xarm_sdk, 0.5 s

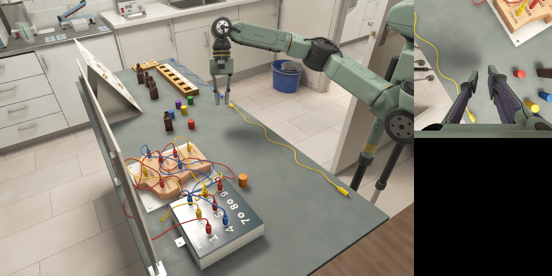R 585 -469 122, 21 30 -93, 85 -53 2, 20. Base. Camera 1032 283 611, -35 -71 -60, -87 49 -7
arm.set_servo_cartesian([585.1, -469.0, 122.5, 179.1, -21.6, 58.1])
arm.set_gripper_position(145)
base.move(0.0, 0.0, 0.0)

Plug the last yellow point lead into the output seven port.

arm.set_servo_cartesian([526.7, -519.2, 101.7, 179.5, -8.6, 76.0])
base.move(0.0, -0.2, 0.0)
